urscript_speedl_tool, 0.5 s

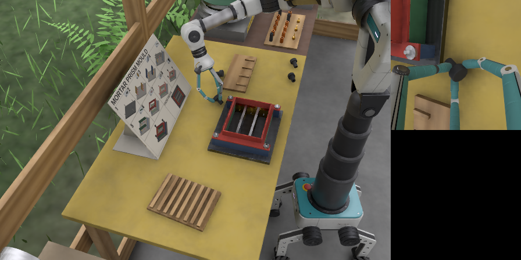R 43 1143 1206, 32 90 -31, -64 45 62, 23, tips 0 -14 198, 18 9 199, -18 7 199. Base. Camera 1166, -3 74 67, 100 4 0

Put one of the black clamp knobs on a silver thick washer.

speedl(in_tool([0.000, -0.020, -0.040, 0.00, 0.00, 0.00]), a=5)
rq_move(244)
set_thumb([0.000, -0.003, 0.000])
set_index([0.000, 0.004, 0.001])
set_middle([0.004, 0.005, -0.001])
set_base([0.000, 0.000, 0.000])
